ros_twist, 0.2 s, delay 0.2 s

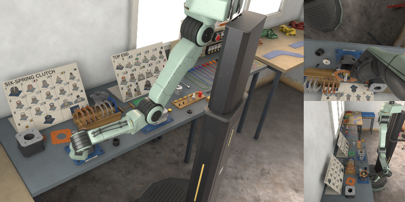R 399 397 128, 66 -71 -23, -3 29 -96, 0, tips 20 49 148, 23 65 150, 8 54 75, -13 51 67. Base. Camera -424 1202 1178, 41 -71 -58, -84 -54 8

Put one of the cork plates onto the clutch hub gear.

twist: {linear: {x: 0.003, y: -0.011, z: -0.045}, angular: {x: 0.07, y: -0.03, z: 0.04}}
gripper: {position: 0.000}
thumb: {thumb_x: 0.000, thumb_y: 0.000, thumb_z: 0.000}
index: {index_x: 0.000, index_y: 0.000, index_z: 0.000}
middle: {middle_x: 0.000, middle_y: 0.000, middle_z: 0.000}
ring: {ring_x: 0.000, ring_y: 0.000, ring_z: 0.000}
cmd_vel: {linear: {x: 0.000, y: 0.000}, angular: {z: 0.00}}
